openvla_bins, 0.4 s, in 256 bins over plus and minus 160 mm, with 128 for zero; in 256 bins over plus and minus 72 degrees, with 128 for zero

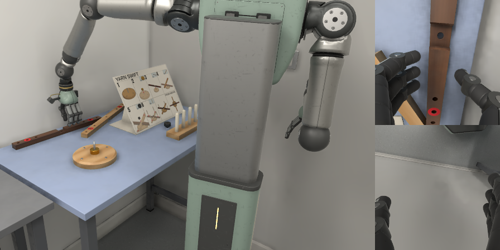R 512 50 1409, -5 92 40, -94 -18 30, 126, tips 0 -75 145, 23 74 147, 0 74 147, -23 74 147. L -548 -24 1502, -5 92 39, -79 -28 55, 47, tips 0 33 145, 23 -31 147, 0 -31 146, -23 -32 146. Base. Camera 1477, 5 -92 -39

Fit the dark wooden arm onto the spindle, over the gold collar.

128 128 128 128 128 128 255 128 128 128 128 128 128 128 128 128 128 128 128 126 148 138 128 128 128 79 128 124 128 128 132 128 128 132 128 128 132 128 128 128 128
